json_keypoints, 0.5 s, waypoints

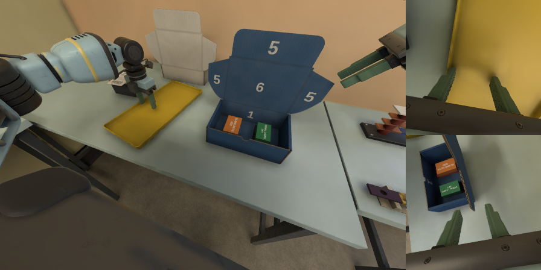R 675 -183 220, 3 57 -82, 100 -6 -1, 40. L 599 443 20, 0 0 -100, -14 -99 0, 59. Base. Head 22 49. Camera 220 29 393, 61 24 -76, 37 -93 0
{"right": {"points": [672.1, -251.4, 318.1, 645.3, -181.2, 219.8, 705.4, -184.6, 219.4]}, "left": {"points": [599.5, 443.4, 139.6, 593.2, 403.8, 19.7, 604.7, 482.4, 19.4]}, "base": [0.0, 0.0, 0.000], "head": [0.382, 0.859]}

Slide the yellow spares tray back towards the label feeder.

{"right": {"points": [672.2, -251.7, 317.9, 645.4, -181.4, 219.6, 705.5, -184.9, 219.2]}, "left": {"points": [600.3, 424.6, 197.4, 596.7, 391.1, 78.2, 611.1, 450.6, 76.8]}, "base": [0.0, -0.1, 0.000], "head": [0.380, 0.858]}
